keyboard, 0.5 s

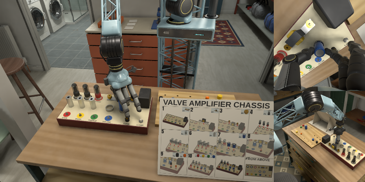R -100 591 694, 4 100 -5, 58 -6 -81, 28, tips 0 -27 175, 30 99 175, 0 25 177, -30 95 176. Base. Camera 708, -3 61 79, 100 5 0

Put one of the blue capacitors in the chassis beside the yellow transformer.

> f12 x15
